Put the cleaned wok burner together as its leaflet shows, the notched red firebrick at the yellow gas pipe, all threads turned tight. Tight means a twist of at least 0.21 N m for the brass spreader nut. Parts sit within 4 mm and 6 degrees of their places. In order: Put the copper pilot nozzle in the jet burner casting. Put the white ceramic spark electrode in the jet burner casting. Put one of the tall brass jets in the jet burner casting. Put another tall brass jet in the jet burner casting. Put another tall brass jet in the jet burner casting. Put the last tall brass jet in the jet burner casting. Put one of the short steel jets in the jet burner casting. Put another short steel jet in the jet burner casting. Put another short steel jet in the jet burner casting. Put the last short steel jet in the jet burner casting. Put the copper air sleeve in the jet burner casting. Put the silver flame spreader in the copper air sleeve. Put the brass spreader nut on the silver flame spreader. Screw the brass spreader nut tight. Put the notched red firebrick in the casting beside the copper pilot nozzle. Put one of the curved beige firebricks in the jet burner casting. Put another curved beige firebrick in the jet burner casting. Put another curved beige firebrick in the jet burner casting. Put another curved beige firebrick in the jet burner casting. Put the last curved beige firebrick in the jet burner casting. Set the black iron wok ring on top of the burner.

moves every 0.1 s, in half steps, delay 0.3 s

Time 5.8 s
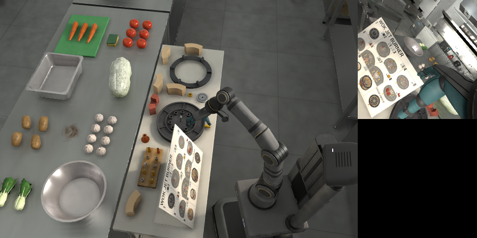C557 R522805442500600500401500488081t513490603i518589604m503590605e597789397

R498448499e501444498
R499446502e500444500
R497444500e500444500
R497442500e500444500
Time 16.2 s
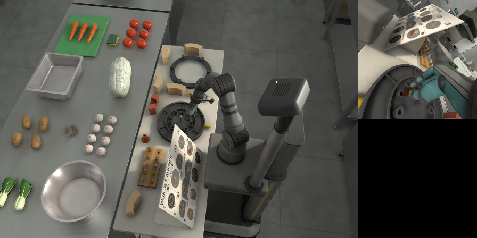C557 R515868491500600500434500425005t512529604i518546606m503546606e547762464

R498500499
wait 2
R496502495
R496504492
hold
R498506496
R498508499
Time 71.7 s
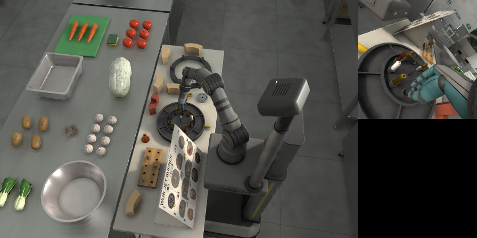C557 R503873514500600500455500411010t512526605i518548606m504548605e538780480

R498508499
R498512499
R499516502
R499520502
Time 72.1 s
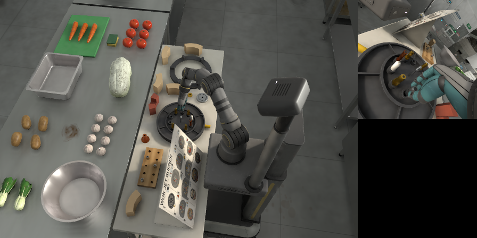C557 R503873513500600500455500411010t512526605i518548606m504548605e538780480

R499520502
R499518502
hold
hold
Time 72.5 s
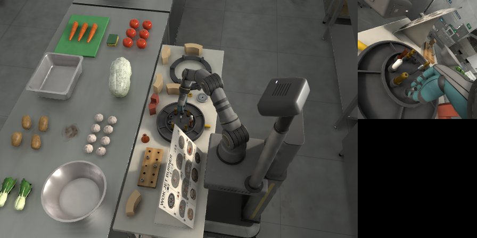C557 R503876513500600500455500411010t512526605i518548606m504548605e537782481

R498504499
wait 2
Rt501507498i500495498m500499500
Rt500502499i500498499m500499500
R500502500498498499500t500499500i500501500m500501500
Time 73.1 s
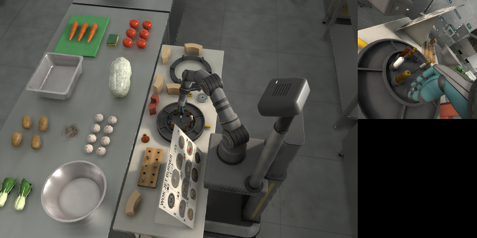C557 R503878513500600500455500411010t513526605i518548606m504548605e537783482

Rt500499500i500502500m500501500
R500498500t500498500i500502500m500502500
R500492500t500498500i500503500m500503500
R498478499t500495500i499507500m500506500
R497460498t500491500i500512500m500511500
R489434485t500494499m500510500
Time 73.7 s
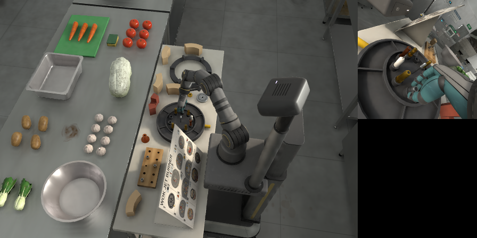C557 R503878513500600499456499410015t512523605i518551606m504550605e537783482

R478416465500494500500i500506499e500446456
R455426432502486501500e489444443
R435454398500478500500
R419484372500472500500t500500501
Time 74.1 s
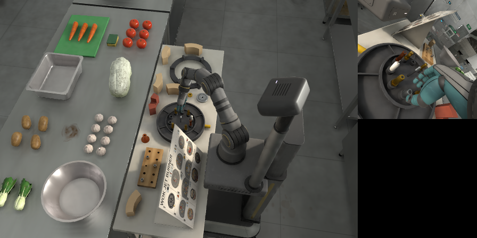C557 R502871512500600499456499410032t512517604i518561606m504560605e537780480

R411502359498468499500
R408512354500468500500i500499500
R407516351500468500500
R407518351500468500500
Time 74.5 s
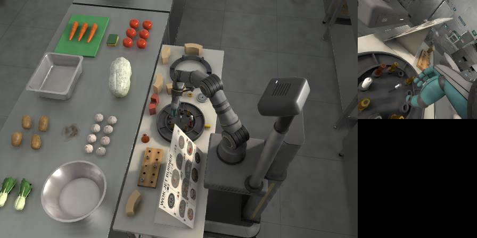C557 R492864497500600500467500406033t512516604i517562605m504562605e535773471

R407518351500468500500
R407518351500468500500
R407518351499468502500
R411516356499468502500
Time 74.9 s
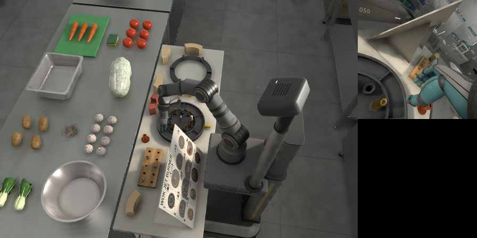C557 R475867470500600500487500401033t512516605i517561605m504562605e527772462

R417518368499472502500
R436526396499478502500
R458532431499486502500
R478530462
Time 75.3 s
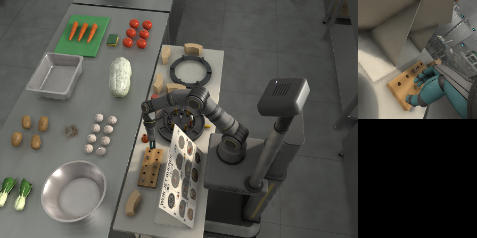C557 R461870447501600500504500400033t512516605i517561605m504562605e517777456

R490522486
R496512495500498500500
hold
R500502500
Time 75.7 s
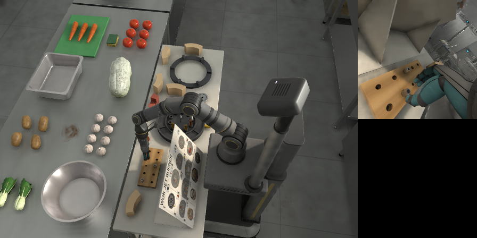C557 R455874438500600500510500401033t512516605i517561605m504562605e512783453

hold
hold
hold
R503516502t500504499i500498500m500498500
R505530503t500507499i500496500m500495500
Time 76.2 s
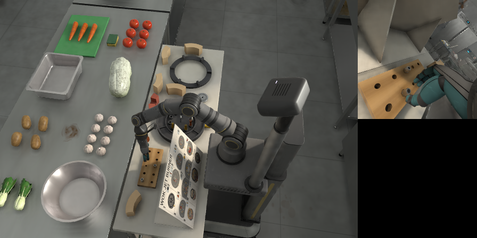C557 R455875438500600500511500401033t512516605i517561605m504562605e512783453

R504536505
R500530503t500504500i500496500m500495500
Rt500503500i500496500m500495500
R500510500t500503500i500496500m500495500
Rt500503500i500496500m500495500
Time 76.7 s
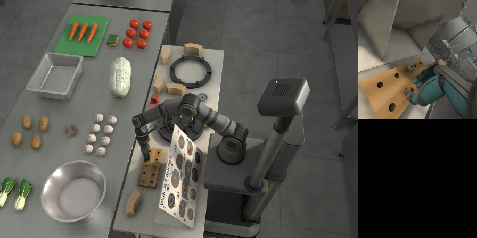C557 R455879438500600500511500401024t512522604i517558605m504558605e511785454

Rt500503500i500496500m500495500
Rt500503500i500496500m500495500
Rt500504500i500496500m500495500
Rt500501500i500499500m500500499
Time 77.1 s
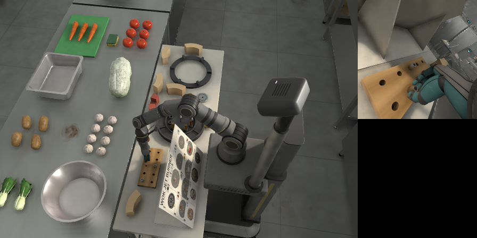C557 R455881438500600500511500401014t513525604i517553605m504551605e510786454

R500498503t501505499i500498499m500499499
R500496503t501507498i500497499e500496493
R499490502t501508498i500495499m500497500
R500478500t500506498i500496499m500497499
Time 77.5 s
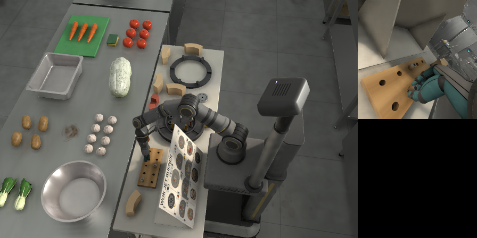C557 R455881438500600500511500401011t513526605i517551606m504548606e510786454

R500464503t500504499
R511444523m500498499
R524432549500502500500
R541444588
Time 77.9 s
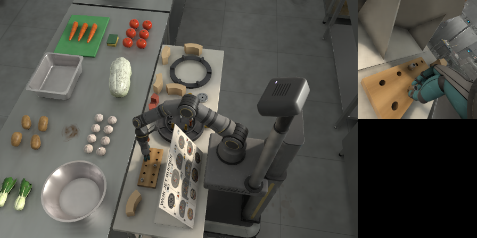C557 R455880439500600500511500401010t513528604i518551606m503549606e510786453

R555464620
R564484641498502499500
R568492649498504499500
R571494653
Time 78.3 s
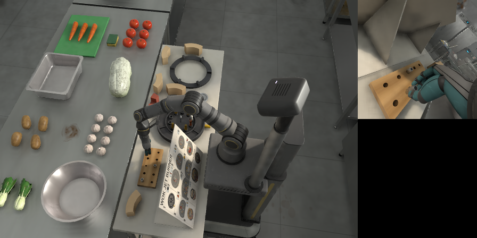C557 R459870447500600500510500401010t513527604i518550605m503548605e516779456

R571496653500504500500
R571496653
R571496653e522528552
R568498646501502498500
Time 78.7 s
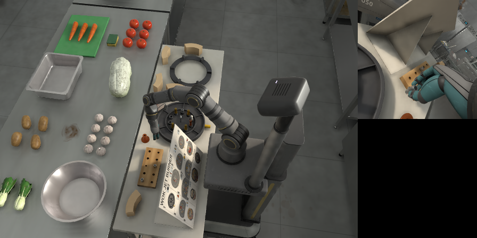C557 R469869467500600499509499400010t513527604i518550605m503548605e520779463

R563500633501504498500
R547512600t500506499
R531524564t500505499
R516526533
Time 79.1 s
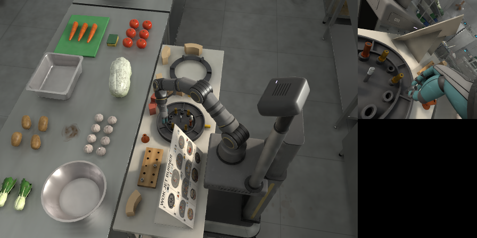C557 R480868492500600499507499400010t513527604i518550605m503548605e524783472

R507520515
hold
hold
hold
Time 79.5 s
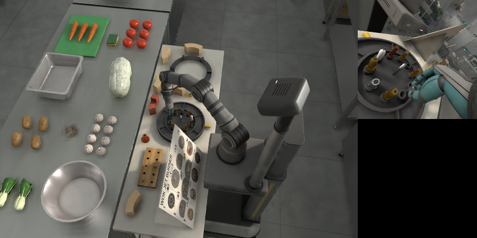C557 R486871505500600499506499400010t512527605i518550605m503548605e526789478

hold
R498504499
R498510499
R498514499
R500516500
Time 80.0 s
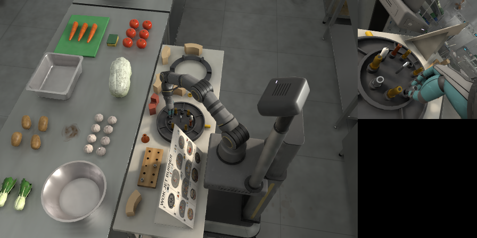C557 R486872505500600500506500400010t512527605i518550605m503548605e526789478

R500518500
R500520500
R500520500
R500518500
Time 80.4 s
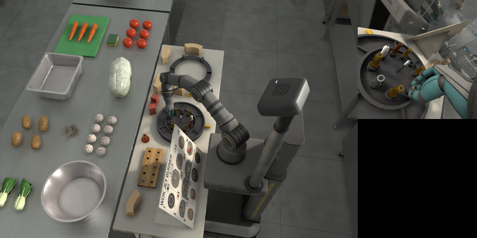C557 R486875505500600500506500400010t512527605i518550605m503548605e525791479

R500512500
hold
hold
Rt501506498
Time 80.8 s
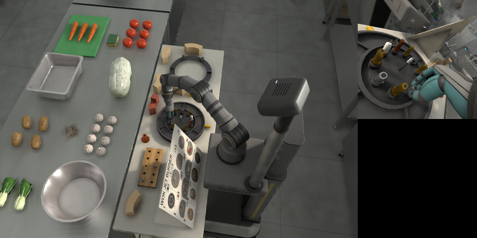C557 R486878505500600500506500400010t512527605i518550605m503548605e525792479

Rt501507498i499496499
hold
Rt501504499i500498499m500499500
Rt500499500i501500500m500499500
R500504500500498500500i501501500m500501500
Rt500498500i500502500m500502500
R500500500t500498500i500503500m500503500
R500496500t500497500i500503500m500504501
R500486500t500492500i500508500m500513501
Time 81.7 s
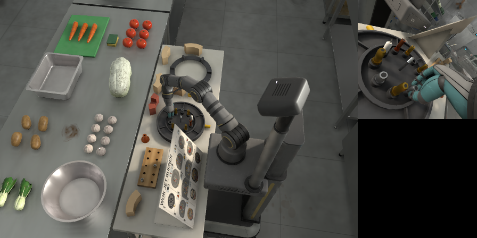C557 R486878505500600500506500400012t512526605i518551605m503548605e525793479

R500470500i500508500m500512500
R491454481
R474444450500496500500m500503500
R456450410500490500500
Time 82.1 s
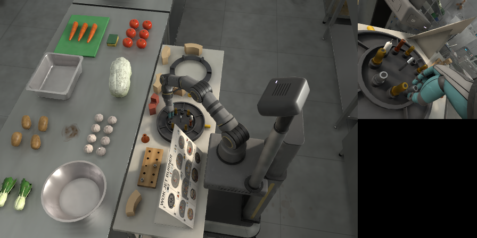C557 R486877505500600500507500400024t512521605i518557605m503556605e525792479

R439468376500486500500
R432488351500484500500
R431500338500482500500e467470432
R438504331500482500500
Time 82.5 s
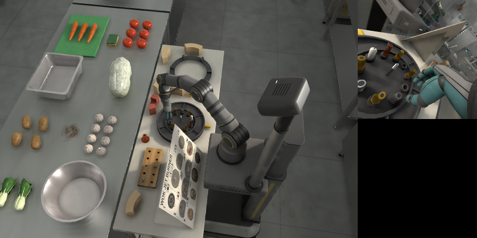C557 R482869497500600500510500400032t512517604i518561605m503562605e525786475

R446506327500480500500
R457506325500480500500
R471506323498480499500
R483506324498482499500
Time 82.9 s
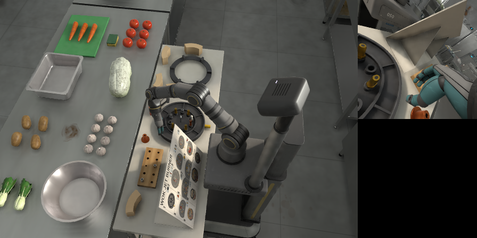C557 R470869468500600501520501402032t512517604i518562605m503562605e519779462

R492506328497482500500
R498512354499484502500
R500522392499488502500
R502528435
